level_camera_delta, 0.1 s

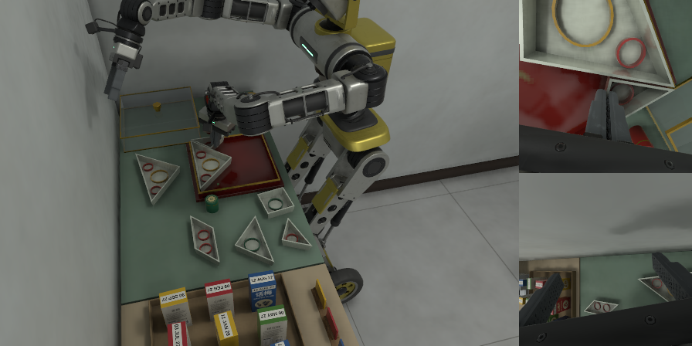R -370 594 930, -34 77 -54, -39 41 83, 110. L -150 917 1131, -14 99 8, -85 -16 51, 2. Base. Camera 1720, 0 68 73, 100 0 0

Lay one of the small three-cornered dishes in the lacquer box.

R500500500 L500502500500500500511 B500500500
